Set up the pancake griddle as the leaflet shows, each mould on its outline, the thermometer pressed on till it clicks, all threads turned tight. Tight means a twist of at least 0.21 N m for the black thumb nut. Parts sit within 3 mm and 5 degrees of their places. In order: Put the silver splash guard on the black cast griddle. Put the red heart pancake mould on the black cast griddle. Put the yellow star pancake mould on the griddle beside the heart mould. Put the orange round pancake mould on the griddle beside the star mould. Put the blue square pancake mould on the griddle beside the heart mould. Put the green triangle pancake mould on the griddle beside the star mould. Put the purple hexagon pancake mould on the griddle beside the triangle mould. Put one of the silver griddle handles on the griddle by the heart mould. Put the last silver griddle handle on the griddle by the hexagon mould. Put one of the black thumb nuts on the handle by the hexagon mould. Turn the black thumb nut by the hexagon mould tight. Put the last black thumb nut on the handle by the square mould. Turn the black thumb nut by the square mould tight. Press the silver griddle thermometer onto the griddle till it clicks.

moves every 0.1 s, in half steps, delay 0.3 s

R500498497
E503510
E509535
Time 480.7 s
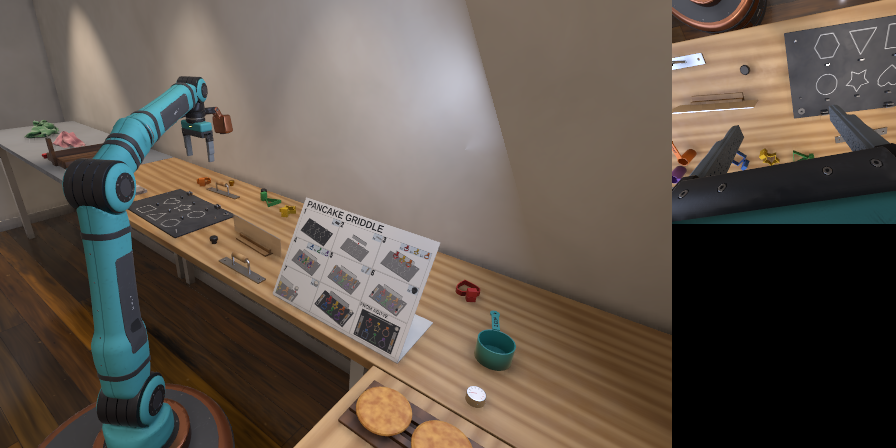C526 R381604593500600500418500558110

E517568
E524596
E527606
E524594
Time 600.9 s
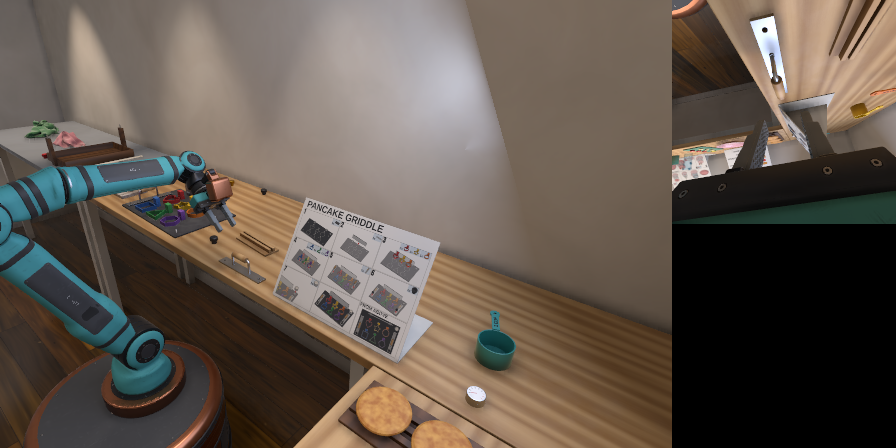C526 R420642527556570456562500579042

hold
hold
hold
hold
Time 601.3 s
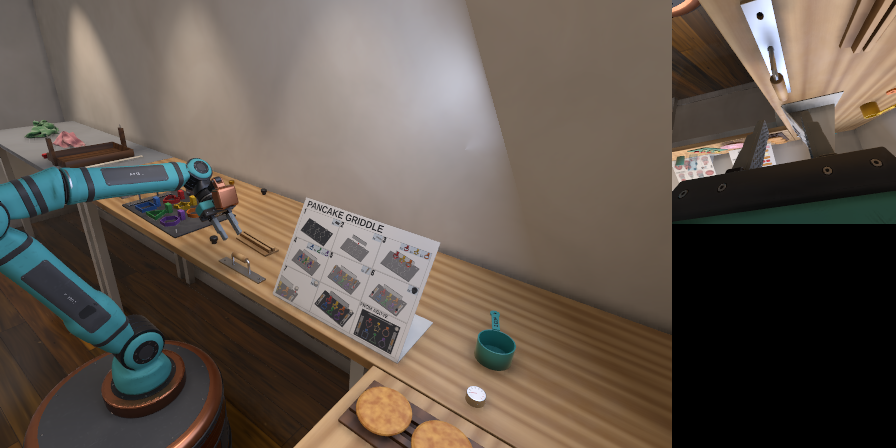C526 R423645524556570454563500577042

R500500500
R498500501
hold
R498500501
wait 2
R508520491
R516544485
R525570477
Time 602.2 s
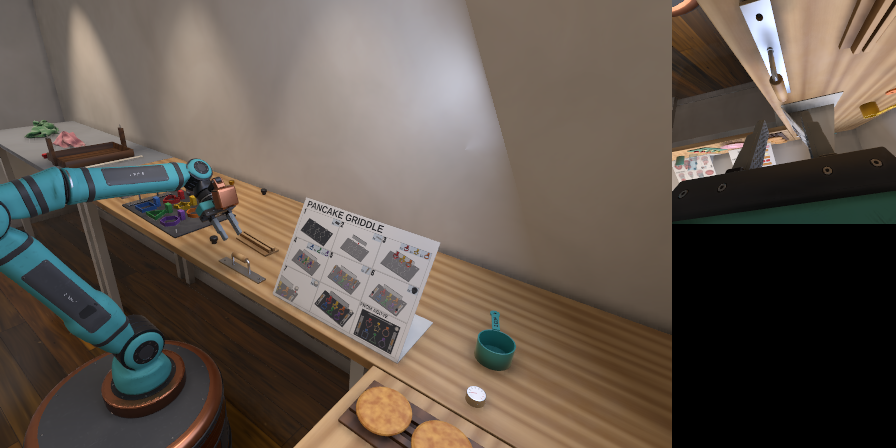C526 R423645524556569454563500577042

R528580474
R527572476
R520556481
R514538489
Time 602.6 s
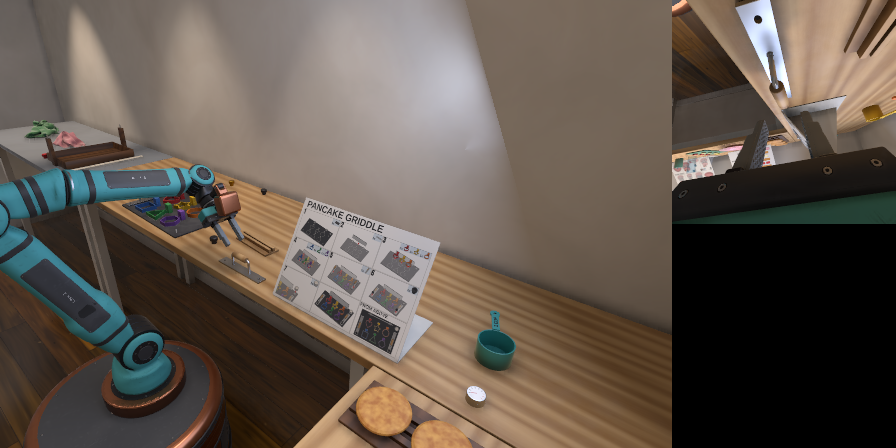C526 R426653522556570454563500577042

R509524492
R503514495
hold
hold
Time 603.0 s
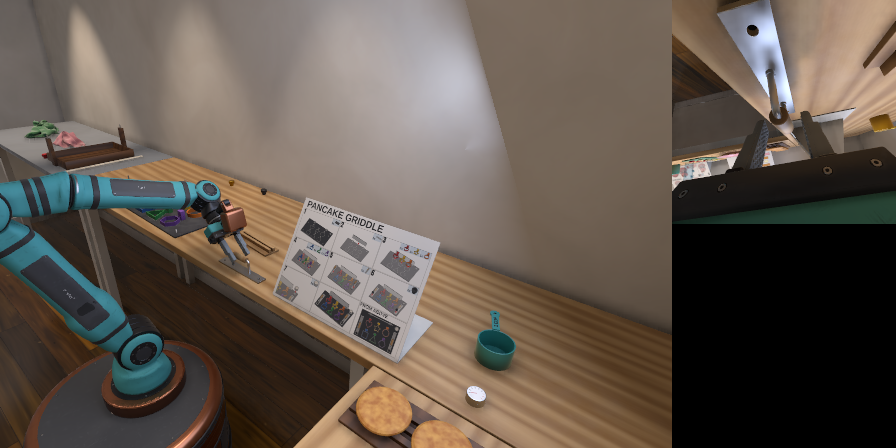C526 R429663519555570454563500577042

hold
R500498500500500500460
R500498500500500500460
R500498500500500500460
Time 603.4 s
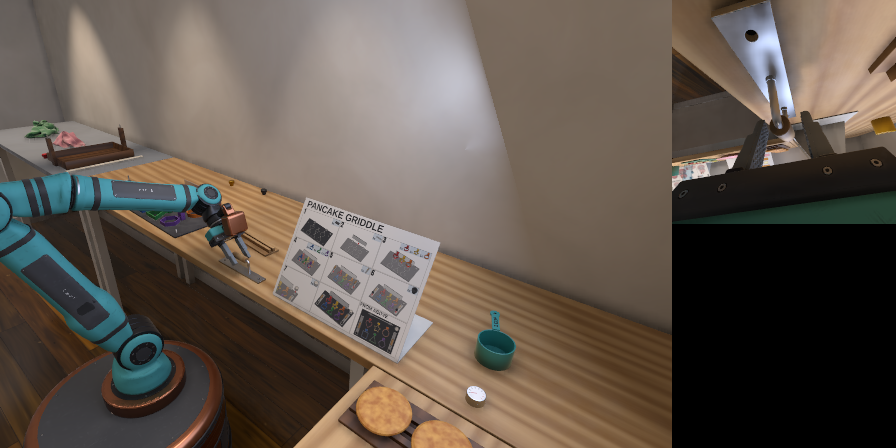C526 R429664518556569454563500577042

R499498498500500500479
R499494498
R498472501
R494448508500496500500
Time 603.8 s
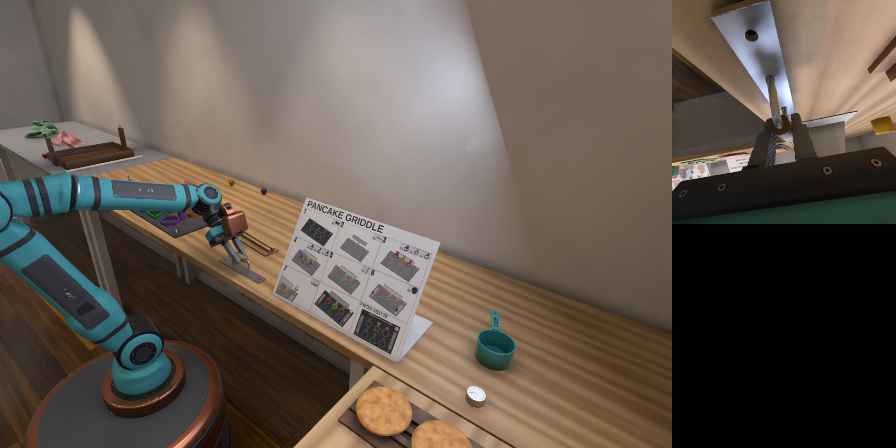C526 R430664518556569454563500577019

R477434532500482500500
R458436557500466500500
R445444575502456499500
R438454583502452499500
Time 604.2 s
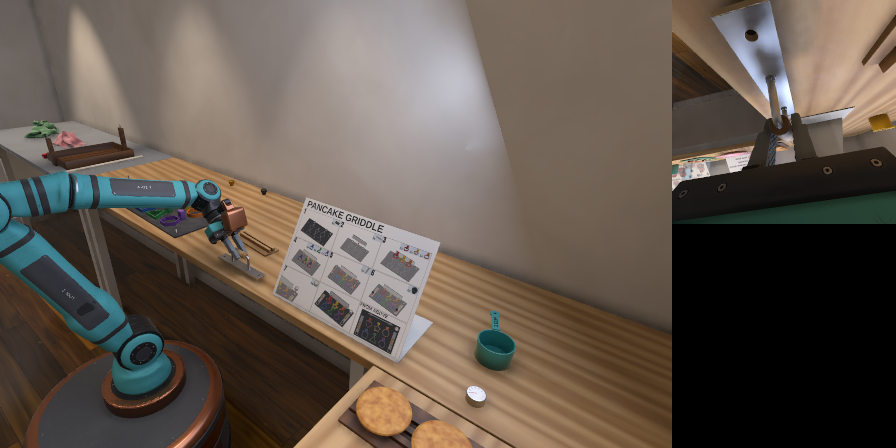C526 R428658520557570456561501579019

R437462586502452499500
R438468587500452500500
R437476587501450502500
R437480589501450502500
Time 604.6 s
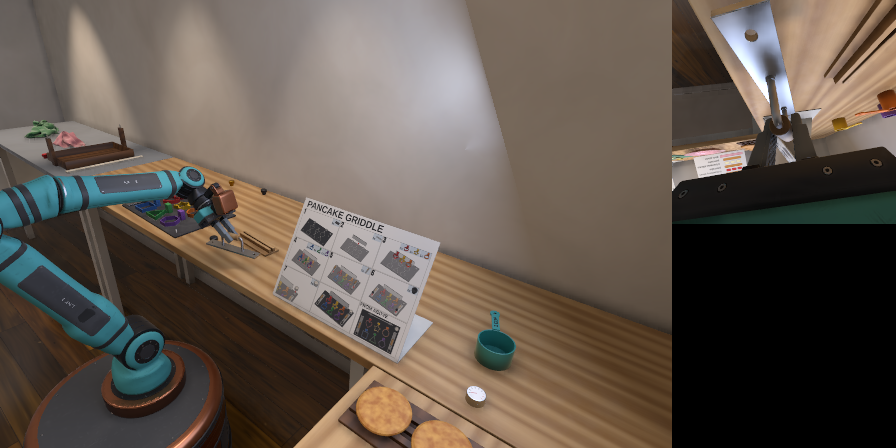C526 R419650533567569472538500592019

R434486587501450502500
R435490589500450500500
R433496590500450500500
R433498589500450500500
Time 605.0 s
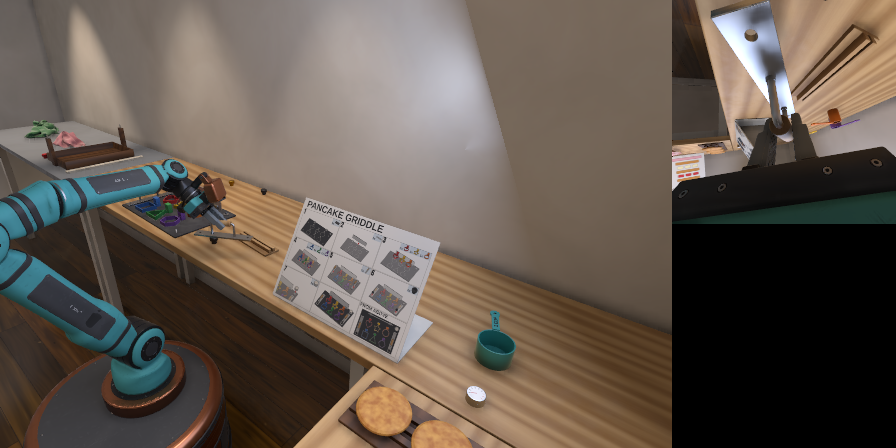C526 R408646548572569492511500599019

R433500588502450500500
R432502587502452502500
R431504589502452502500
R430506590500450500500
